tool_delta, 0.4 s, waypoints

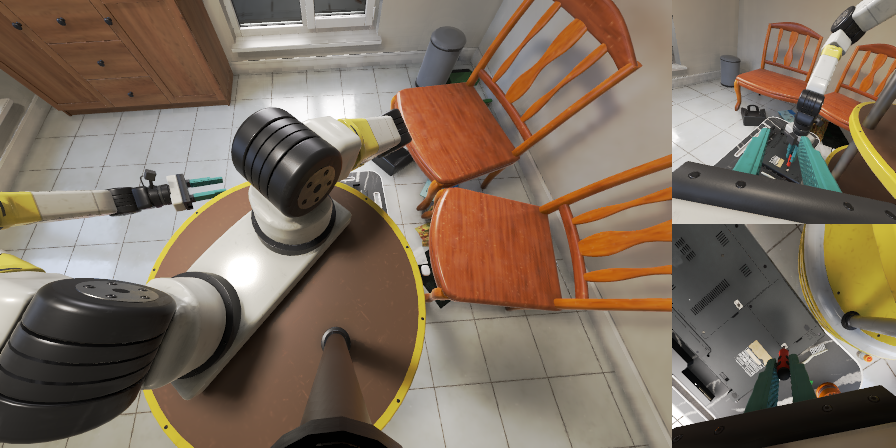R -108 993 444, 0 100 0, -34 0 -94, 16. L -393 669 398, 85 34 40, 43 0 -90, 40. Camera 1375, 0 93 36, 100 0 0

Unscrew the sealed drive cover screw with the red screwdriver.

R501503504500500408484 L500500500
